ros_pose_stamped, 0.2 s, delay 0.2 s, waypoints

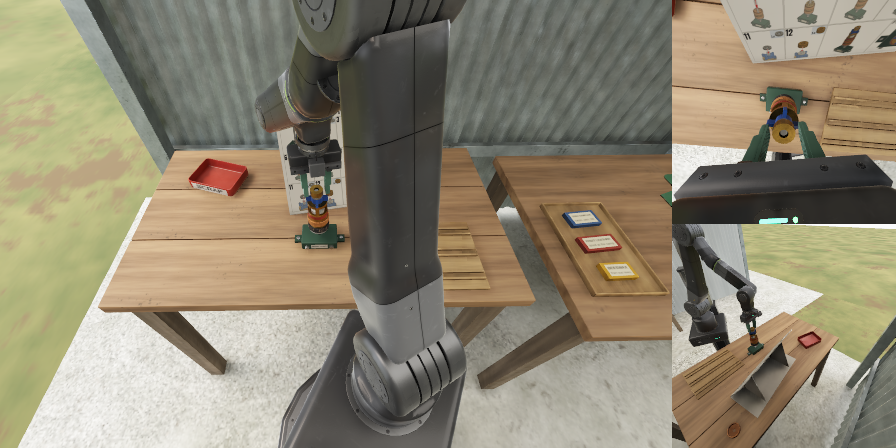R 352 308 1023, 0 0 -100, 61 -79 0, 40. Base. Head 26 51. Camera -101 35 1544, 56 28 -78, 44 -90 0
pose: {position: {x: 0.3520, y: 0.3085, z: 1.0230}, orientation: {x: 0.946, y: 0.324, z: -0.002, w: 0.001}}
gripper: {position: 0.0403}
base: {forward: 0.0000, left: 0.0000, turn_left: 0.000}
head: {pan: 0.455, tilt: 0.891}

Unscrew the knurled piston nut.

pose: {position: {x: 0.3516, y: 0.3081, z: 1.0235}, orientation: {x: 0.993, y: -0.121, z: -0.003, w: 0.001}}
base: {forward: 0.0003, left: -0.0007, turn_left: 0.000}
head: {pan: 0.448, tilt: 0.889}
